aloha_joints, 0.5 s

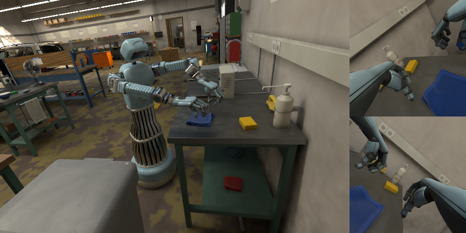R joints 99 39 -92 57 123 -13 -17, 788 36 989, 22 22 -95, 74 59 31, 32, tips 16 65 127, 25 114 127, 6 114 127, -11 114 122, -28 117 106. L joints 91 63 -72 89 54 -70 69, 710 216 988, -3 -1 -100, -96 -27 3, 32, tips 16 -65 127, 25 -114 127, 6 -114 127, -11 -114 122, -28 -117 106. Torso joints 315. Camera 1452 -525 1417, -77 46 -44, 56 82 -12
[1.597, 1.094, -1.257, 1.545, 0.950, -1.227, 1.201, 0.30, 0.016, -0.065, 0.127, 0.025, -0.114, 0.127, 0.006, -0.114, 0.127, -0.011, -0.114, 0.122, -0.028, -0.117, 0.106, 1.736, 0.680, -1.611, 0.988, 2.154, -0.230, -0.296, 0.30, 0.016, 0.065, 0.127, 0.025, 0.114, 0.127, 0.006, 0.114, 0.127, -0.011, 0.114, 0.122, -0.028, 0.117, 0.106, 0.315]

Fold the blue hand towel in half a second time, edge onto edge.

[1.589, 1.111, -1.260, 1.585, 0.933, -1.223, 1.220, 0.30, 0.016, -0.065, 0.127, 0.025, -0.114, 0.128, 0.007, -0.114, 0.127, -0.011, -0.115, 0.122, -0.028, -0.117, 0.106, 1.727, 0.695, -1.592, 0.994, 2.155, -0.255, -0.320, 0.30, 0.016, 0.065, 0.127, 0.025, 0.114, 0.127, 0.006, 0.114, 0.127, -0.011, 0.115, 0.122, -0.028, 0.117, 0.107, 0.315]
